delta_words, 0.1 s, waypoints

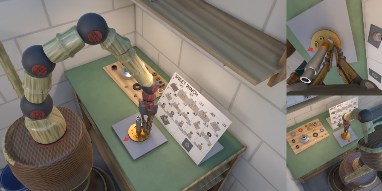R 16 1043 744, -6 97 -22, 96 12 25, 8. Base. Camera 1104, 0 72 69, 100 0 0

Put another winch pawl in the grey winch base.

R down 4 tipaway 6 close 8 B500500500
